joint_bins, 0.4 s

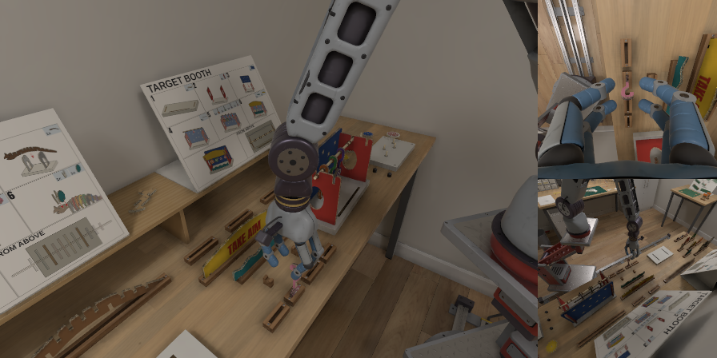R joints 21 34 126 0 20 31, 649 -158 917, 1 0 -100, 62 -79 1, 33, tips 18 -24 146, 18 25 146, -18 25 147, -18 -25 146. Torso joints 495. Base. Camera 783 239 1387, -20 -81 -55, -97 25 -2

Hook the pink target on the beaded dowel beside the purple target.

130 130 147 124 81 130 66 128 128 128 128 128 128 128 128 128 128 128 128 128 128 128 128
